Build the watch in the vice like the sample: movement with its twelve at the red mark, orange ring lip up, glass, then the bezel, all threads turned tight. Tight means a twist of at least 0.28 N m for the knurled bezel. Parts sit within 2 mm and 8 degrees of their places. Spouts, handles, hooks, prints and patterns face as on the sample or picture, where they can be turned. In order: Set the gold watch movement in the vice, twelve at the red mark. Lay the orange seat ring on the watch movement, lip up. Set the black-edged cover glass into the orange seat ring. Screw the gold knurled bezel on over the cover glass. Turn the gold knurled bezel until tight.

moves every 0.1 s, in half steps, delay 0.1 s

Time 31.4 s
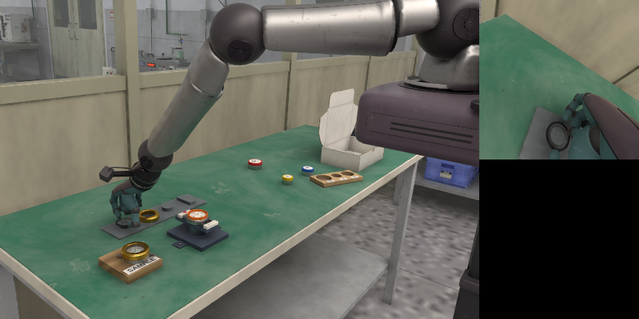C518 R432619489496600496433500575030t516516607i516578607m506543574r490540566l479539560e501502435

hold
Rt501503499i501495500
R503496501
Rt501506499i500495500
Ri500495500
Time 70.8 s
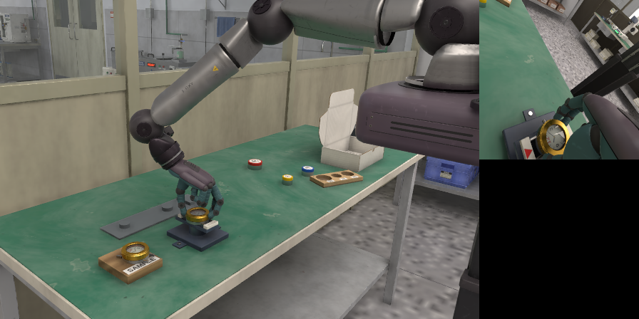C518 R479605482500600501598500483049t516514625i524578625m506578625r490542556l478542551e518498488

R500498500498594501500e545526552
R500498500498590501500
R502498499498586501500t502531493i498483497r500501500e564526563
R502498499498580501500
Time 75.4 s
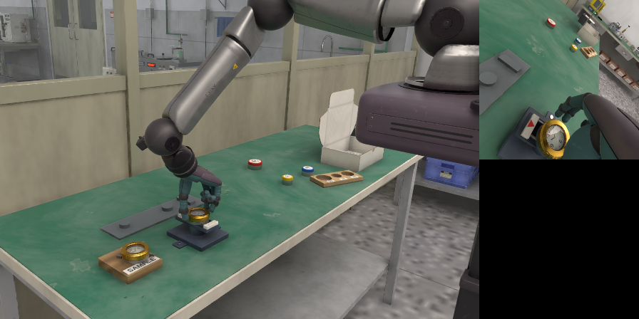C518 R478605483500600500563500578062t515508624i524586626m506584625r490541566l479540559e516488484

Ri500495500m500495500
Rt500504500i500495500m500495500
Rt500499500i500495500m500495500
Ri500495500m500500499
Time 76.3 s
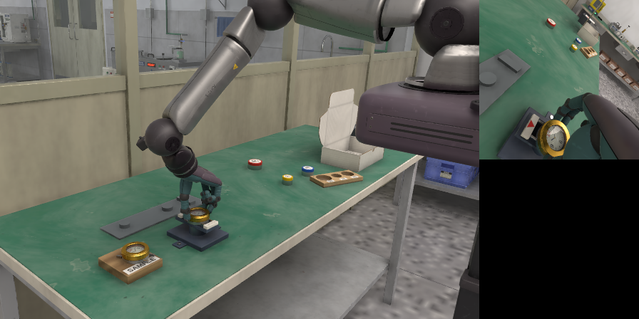C518 R478606483500600500563500578050t515513624i524577626m506578625r490541564l479540558e516488484

Rt502531493i498483497m499483496r500500497
Rr500500497l501501498
Rl500500498
R503498501r500500497l500500498
hold
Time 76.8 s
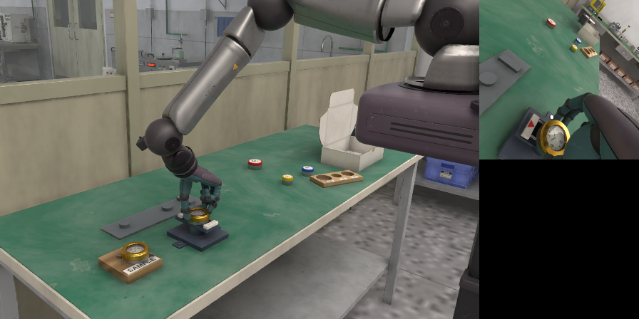C518 R478605483500600500563500578049t515513624i524577626m505578625r490540560l479540554e516488484

Rr500501497l500501498
hold
R503498501500512500500
R503498501500534500500t502531493r500501498l500501498
R503498501500556500500
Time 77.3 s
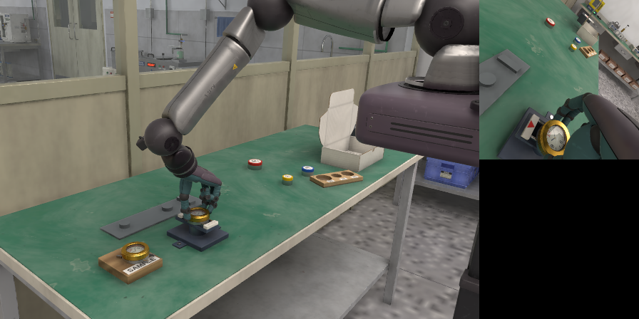C518 R478605483500600500565500576049t514513624i524576626m505578625r490541557l479541553e516488484

R504498499500568500500
R505498497500574500500t509531493i498485497m500483495r499501499
R507498496498576501500t513531494
R505498497498576501500t515531494
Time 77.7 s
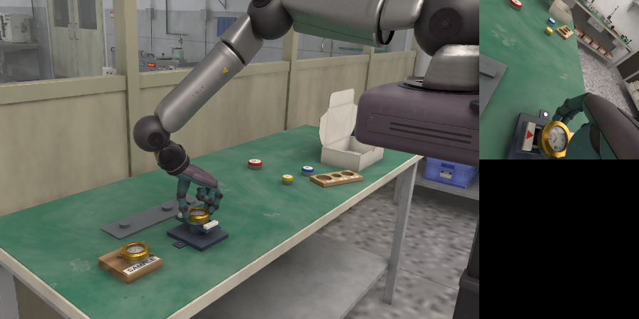C518 R478606483500600501590499545048t505514623i526575626m508578626r490542556l478542551e516494485

R505498497498578501500t518531494i496486497r500501500
R503498498498578501500t521531493m497482494
R502498496498580501500t526532493
R500498500498580501500t528531493i494484496
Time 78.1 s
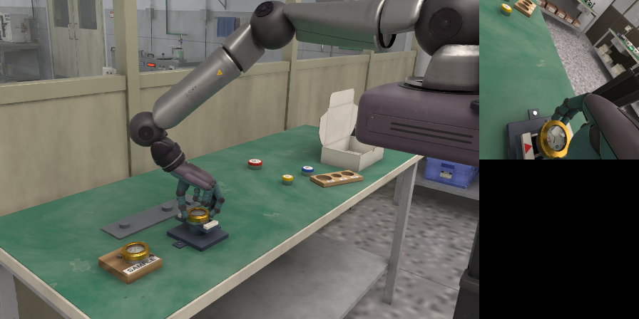C518 R478606483500600501600500506047t504515623i527575625m507579625r490543556l478542551e518499488

R502498496498580501500
R502498499500568500500t526532492m498481494
R501498502500546500500
hold
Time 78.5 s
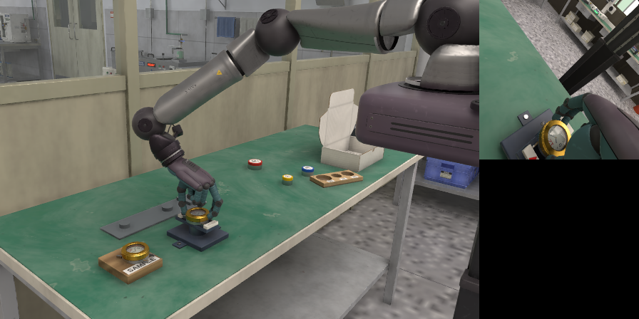C518 R479606484501600501596500471047t515515624i526575625m507579625r490543556l478542551e521502491

Rt515531492
Rt511530493i495485497
hold
Rt501519496i497489498m499485496
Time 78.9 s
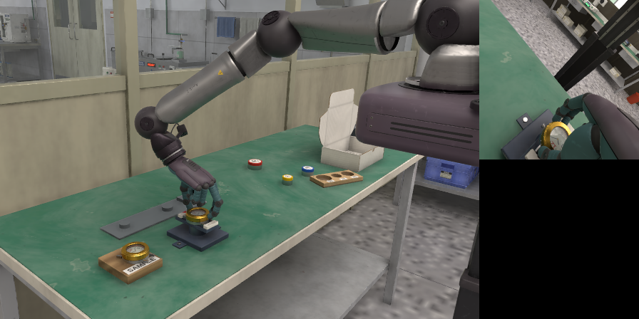C518 R479606484501600500595499468043t525518624i525574625m506579625r490543556l478542551e522502492

Rt499506499i499496499m500495499
Rt499498500i501501500m500501500
Rt499496500i500503500m500503500
Rt499495500i499505500m500504500
Rt494482500i499517500m500516500r500498504l500498504
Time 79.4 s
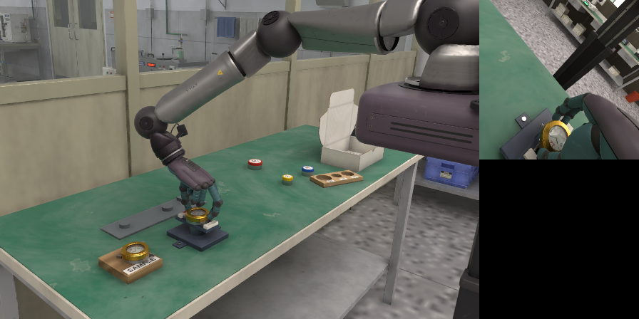C518 R479606483501600500594499467050t525515624i526578625m506581625r490543556l478542551e522502492

R502498499t491477499i499523499m500518500r500499503l500499503
Rt492484499i498517499m500510500r500498507l501498506
Rt495496500i498505500r500500504
Ri499498500r500500504l500500503
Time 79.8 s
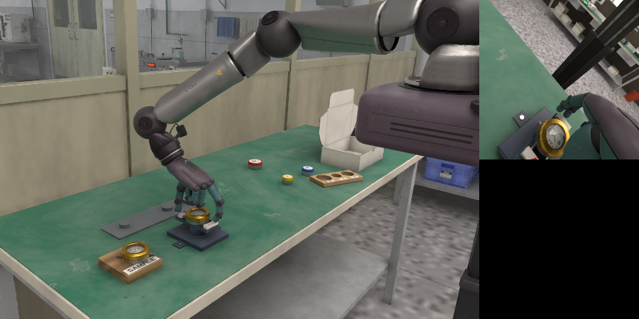C518 R478605482500600500594500466089t517494624i524599625m506597625r490541561l478540556e522503491

Rt499503501r500500502l500500502
Ri500498500r500500502l500500502
hold
Rr500500502
R503496501r500499501
R503486501500490500500r500499501
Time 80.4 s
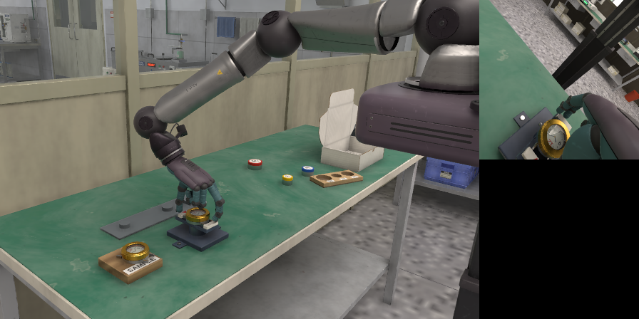C518 R478605483500600500594500466084t515497625i524596625m506596625r490541566l478539559e522502492

R503470501500480500500
R508448502500466500500
R514428503500458500500
R529414511501452502500e515408514
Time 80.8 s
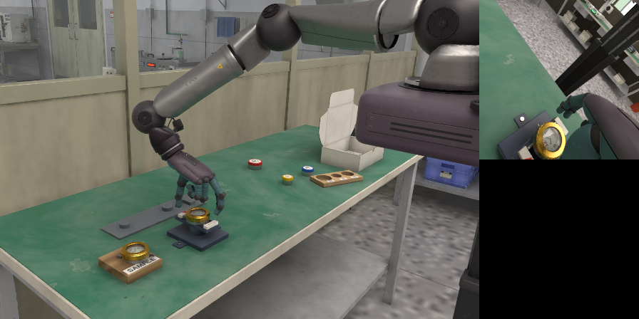C518 R479599483500600500598500481084t515497625i524596625m506596625r490540566l478539559e522496492

R547408516500452500500e529396521
R562412523500450500500
R567420525500452500500
R561432522500456500500
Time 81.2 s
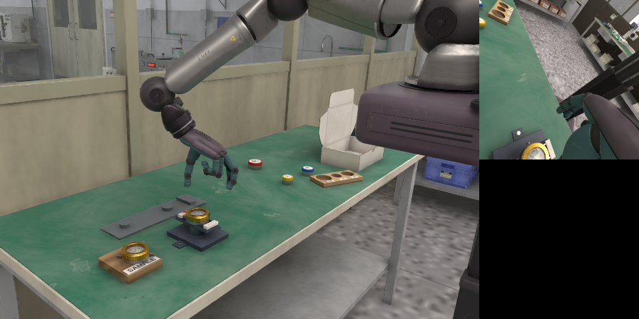C518 R487585486500600500600500509084t515497625i524596625m506596625r490540566l478539559e527479496

R548446518500462500500
R531466510
R515482504501488497500
hold
